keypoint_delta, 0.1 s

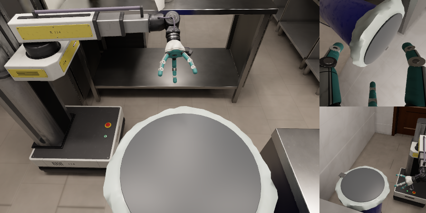R 59 583 678, 6 53 -84, 4 -85 -53, 142, tips 0 -82 146, 71 41 147, -71 41 147. Camera 1510, -2 76 65, 100 2 0

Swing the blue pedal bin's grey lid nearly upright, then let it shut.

done
